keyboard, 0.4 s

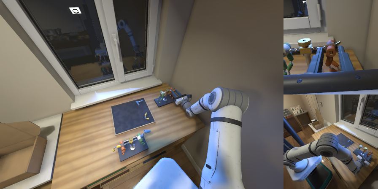R 297 611 601, -38 1 92, 92 -2 38, 29. Base. Head 52 47. Camera 1547, 0 73 68, 100 0 0

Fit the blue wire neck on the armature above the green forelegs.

> a27 r22 s56 k1 q12 l3
